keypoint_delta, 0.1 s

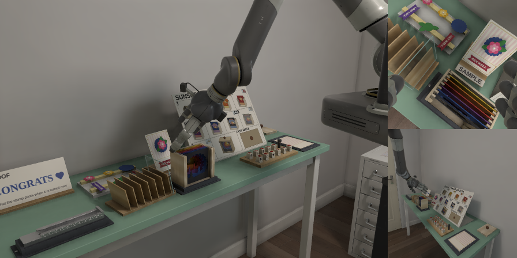R -38 348 1109, -56 76 32, 27 -19 94, 134, tips 0 -80 176, 30 77 178, 0 77 178, -30 78 178. Camera 538, 0 29 96, 100 1 0

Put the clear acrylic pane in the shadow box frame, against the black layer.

R486492506527506462455504473t500500500i500500500m500500500r500501500
